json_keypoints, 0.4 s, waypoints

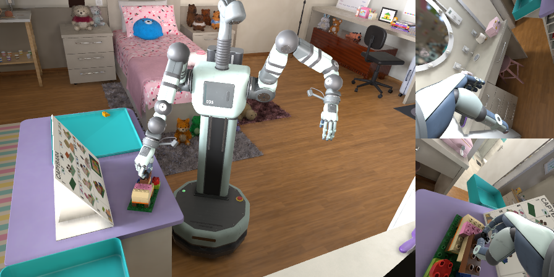R 572 -221 886, 3 -2 -100, 96 -29 3, 5, tips 14 26 90, 15 50 91, 6 38 53, -8 36 47. L 324 460 1040, 0 0 -100, -100 0 0, 81, tips 13 10 103, 18 -89 104, 3 -90 105, -11 -90 102. Base. Camera 1516 100 1688, -84 -8 -53, -14 99 6
{"right": {"points": [568.2, -218.5, 1006.3, 559.6, -217.6, 886.0, 583.5, -225.0, 886.9], "thumb": [14.2, 26.1, 89.9], "index": [15.2, 49.6, 91.3], "middle": [5.5, 38.0, 52.9], "ring": [-8.2, 35.6, 46.8]}, "left": {"points": [324.0, 460.2, 1160.4, 273.5, 459.9, 1040.5, 374.1, 459.9, 1040.3], "thumb": [12.6, 10.3, 103.3], "index": [17.7, -89.0, 104.3], "middle": [3.3, -89.5, 105.3], "ring": [-10.6, -90.1, 102.1]}, "base": [0.0, 0.0, 0.000]}

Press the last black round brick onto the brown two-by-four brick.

{"right": {"points": [568.2, -219.9, 1002.7, 562.5, -219.9, 882.4, 581.6, -225.8, 883.2], "thumb": [14.8, 32.0, 87.5], "index": [16.2, 43.9, 88.7], "middle": [5.5, 38.0, 52.8], "ring": [-8.2, 35.7, 46.8]}, "left": {"points": [324.0, 460.0, 1160.4, 273.6, 459.9, 1040.4, 374.2, 459.9, 1040.3]}}
